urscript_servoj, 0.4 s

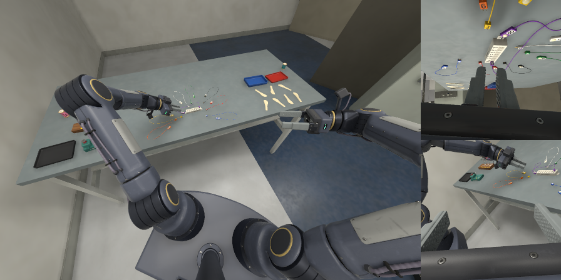R joints 17 23 6 95 52 85 86, 450 -125 1142, -3 97 -23, 90 -7 -42, 110. L joints 40 37 5 84 45 45 59, 574 395 929, 60 -48 -64, 70 71 12, 13. Torso joints 519. Camera 40 23 1520, 53 17 -83, 31 -95 0
servoj([0.3036, 0.3980, 0.1071, 1.6638, 0.9103, 1.4753, 1.5091]) # right
rq_move(0) # right
servoj([0.6915, 0.6506, 0.0803, 1.4700, 0.7934, 0.7769, 1.0322]) # left
rq_move(224) # left
set_torso([0.519])

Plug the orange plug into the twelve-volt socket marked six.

servoj([0.3029, 0.3994, 0.1072, 1.6626, 0.9102, 1.4745, 1.5096]) # right
servoj([0.9471, 0.7308, 0.2023, 1.5611, 1.0531, 0.8081, 0.7857]) # left
